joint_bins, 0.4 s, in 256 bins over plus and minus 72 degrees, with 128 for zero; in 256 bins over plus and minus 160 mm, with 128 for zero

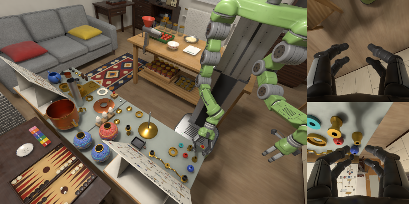R joints -34 21 -19 98 144 75 93, 575 72 84, 61 14 -78, -22 97 0, 33, tips 18 -24 147, 18 24 146, -18 24 147, -18 -24 146. L joints 30 -28 86 51 128 138 66, 414 390 183, 0 0 -100, -86 52 0, 42, tips 18 29 146, 18 -29 147, -18 -29 147, -18 29 147. Torso joints 738. Base. Camera 1093 6 883, -60 -35 -72, -58 81 10

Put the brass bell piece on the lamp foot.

128 128 128 128 128 128 127 66 128 128 128 128 128 128 128 128 128 128 128 128 128 128 128 128 128 128 128 85 128 128 128 128 128 128 128 128 128 128 128 128 128 128 128 128
